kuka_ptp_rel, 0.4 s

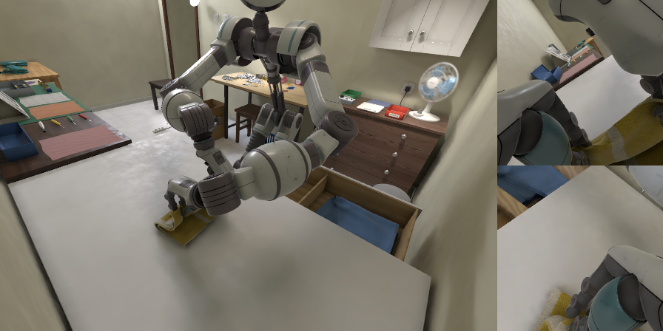R joints 90 -2 -71 73 68 -81 -26, 668 281 233, 1 -29 -96, -7 95 -29, 0, tips 19 44 153, 34 60 154, 5 60 154. L joints 81 45 -55 66 120 -73 -82, 805 271 227, 4 -32 -95, -8 94 -32, 0, tips 19 -43 153, 31 -63 155, 5 -64 155. Torso joints 450. Base. Camera 1072 745 736, -65 -52 -55, -65 75 5

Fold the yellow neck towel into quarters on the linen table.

R: PTP_REL {A1 3.82, A2 -2.43, A3 -7.06, A4 -4.51, A5 4.25, A6 3.11, A7 1.10}
L: PTP_REL {A1 -1.58, A2 -0.14, A3 1.23, A4 -2.32, A5 2.18, A6 -0.96, A7 -3.22}
SET_torso({t1 1.2})
